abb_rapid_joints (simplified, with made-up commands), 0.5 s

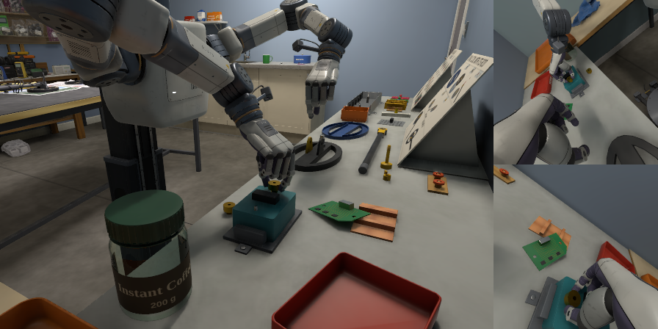R joints 113 41 -126 131 52 -72 110, 470 -158 78, -1 0 -100, 98 -19 -1, 11, tips 15 29 124, 16 65 125, 7 44 63, -10 42 56, -22 42 51. L joints 126 47 -127 110 -41 47 127, 463 125 179, 0 0 -100, 0 100 0, 20, tips 15 -22 124, 15 -71 126, 6 -44 74, -10 -40 66, -22 -39 60. Torso joints 730. Camera 708 -724 354, -44 82 -35, 88 47 -1
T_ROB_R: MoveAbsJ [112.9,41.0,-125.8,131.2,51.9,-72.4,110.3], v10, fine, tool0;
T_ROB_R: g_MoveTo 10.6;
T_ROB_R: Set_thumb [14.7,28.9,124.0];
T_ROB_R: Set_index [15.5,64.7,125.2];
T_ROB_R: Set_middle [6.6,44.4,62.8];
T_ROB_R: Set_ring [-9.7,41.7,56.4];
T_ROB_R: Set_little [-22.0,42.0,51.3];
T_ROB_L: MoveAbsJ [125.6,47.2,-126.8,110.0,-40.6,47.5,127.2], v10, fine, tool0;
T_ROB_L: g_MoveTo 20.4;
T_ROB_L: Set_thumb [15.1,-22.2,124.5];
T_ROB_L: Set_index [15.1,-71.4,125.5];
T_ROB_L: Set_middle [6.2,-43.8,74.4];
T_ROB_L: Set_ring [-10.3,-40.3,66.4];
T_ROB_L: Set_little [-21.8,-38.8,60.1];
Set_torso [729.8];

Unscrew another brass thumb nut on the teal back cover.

T_ROB_R: MoveAbsJ [120.3,52.9,-136.3,126.1,65.5,-31.1,42.8], v100, fine, tool0;
T_ROB_R: g_MoveTo 0.0;
T_ROB_R: Set_thumb [16.1,43.9,119.6];
T_ROB_R: Set_index [17.3,48.4,120.1];
T_ROB_R: Set_middle [6.6,44.4,62.6];
T_ROB_R: Set_ring [-10.2,42.7,55.8];
T_ROB_R: Set_little [-21.4,41.3,52.0];
T_ROB_L: MoveAbsJ [125.7,47.2,-126.9,110.2,-40.7,47.4,127.3], v10, fine, tool0;
T_ROB_L: g_MoveTo 19.9;
T_ROB_L: Set_thumb [15.2,-22.3,124.5];
T_ROB_L: Set_index [14.6,-71.7,125.6];
T_ROB_L: Set_middle [6.2,-44.0,74.5];
T_ROB_L: Set_ring [-10.3,-40.4,66.5];
T_ROB_L: Set_little [-20.7,-38.8,59.7];
